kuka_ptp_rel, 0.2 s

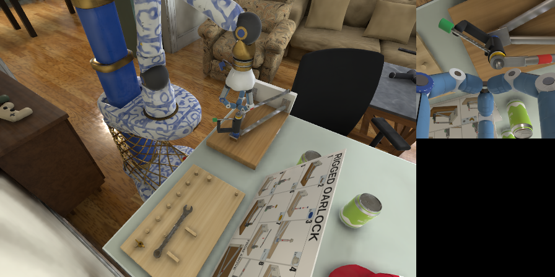R joints 25 2 23 110 -1 67 -37, 428 -16 955, 3 -1 -100, 81 58 2, 8, tips 0 -12 131, 10 5 131, -11 6 131. Torso joints 395. Base. Camera 604 -555 1407, -32 60 -74, 87 49 2

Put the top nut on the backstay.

PTP_REL {A1 -1.76, A2 1.97, A3 1.28, A4 -0.91, A5 -0.70, A6 0.77, A7 2.47}
GRIP(0.0)
